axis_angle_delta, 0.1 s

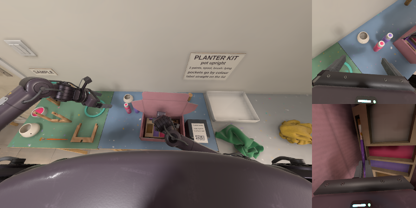R 400 -15 40, 48 7 -87, -87 14 -47, 7. L 472 313 162, 37 -38 -85, -71 -70 0, 110. Base. Head 0 58. Camera 123 2 685, 53 0 -85, 0 -100 0

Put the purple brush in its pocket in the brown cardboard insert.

right position: 0.0 0.0 -0.1; rotation: -0.74 0.64 0.20 0.1; gripper: 1.4
left position: 0.0 0.0 0.0; rotation: 0.99 0.10 -0.06 0.1
base: 0.0 0.0 0.0
